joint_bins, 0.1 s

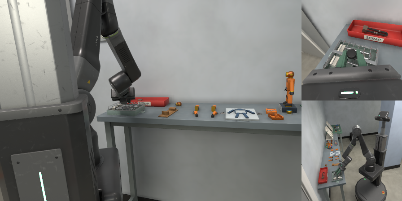R joints 41 30 116 123 33 33, 490 -190 860, 84 -12 -53, -14 -99 0, 27. Torso joints 358. Base. Camera -561 -142 1064, 97 -17 -20, -18 -98 -7

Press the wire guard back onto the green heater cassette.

128 128 128 128 128 128 115 128 128 128 128
